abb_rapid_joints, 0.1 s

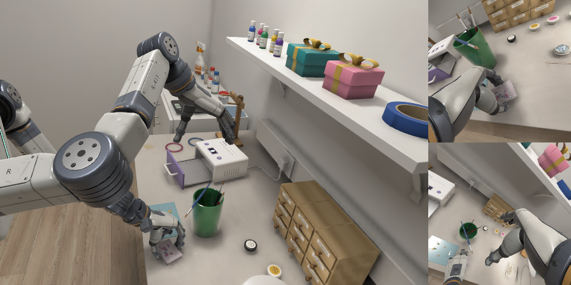R joints 105 18 -72 81 67 -96 58, 526 -26 359, 0 0 -100, 100 0 0, 96, tips 15 -12 123, 21 106 124, 4 106 125, -13 107 122, -28 104 102. L joints 23 -1 -50 96 -17 -89 75, 450 -45 17, 10 -20 -97, -92 -40 -2, 45, tips 15 -16 125, 24 -76 126, 7 -77 126, -10 -40 66, -21 -39 60. Torso joints 521. Camera 352 -606 689, 29 82 -49, 96 -28 10
T_ROB_R: MoveAbsJ [104.8,18.1,-72.1,80.8,67.4,-96.5,58.1], vmax, fine, tool0;
T_ROB_R: g_MoveTo 96.0;
T_ROB_R: Set_thumb [14.9,-12.0,123.1];
T_ROB_R: Set_index [21.1,105.6,124.2];
T_ROB_R: Set_middle [3.9,106.3,125.3];
T_ROB_R: Set_ring [-12.6,106.7,121.6];
T_ROB_R: Set_little [-28.2,104.3,102.2];
T_ROB_L: MoveAbsJ [22.7,-1.2,-49.7,95.6,-16.7,-89.0,75.3], vmax, fine, tool0;
T_ROB_L: g_MoveTo 45.4;
T_ROB_L: Set_thumb [14.6,-16.4,124.6];
T_ROB_L: Set_index [24.2,-76.4,125.5];
T_ROB_L: Set_middle [6.9,-77.4,125.5];
T_ROB_L: Set_ring [-10.0,-40.2,65.7];
T_ROB_L: Set_little [-21.4,-39.2,59.9];
Set_torso [521.1];

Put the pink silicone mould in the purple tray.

T_ROB_L: MoveAbsJ [22.6,-1.2,-49.5,95.6,-16.3,-89.0,75.3], vmax, fine, tool0;
T_ROB_L: g_MoveTo 30.4;
T_ROB_L: Set_thumb [15.2,-21.4,124.1];
T_ROB_L: Set_index [23.6,-76.5,125.4];
T_ROB_L: Set_middle [5.9,-78.3,125.0];
T_ROB_L: Set_ring [-10.0,-40.3,64.2];
T_ROB_L: Set_little [-21.4,-39.2,57.9];
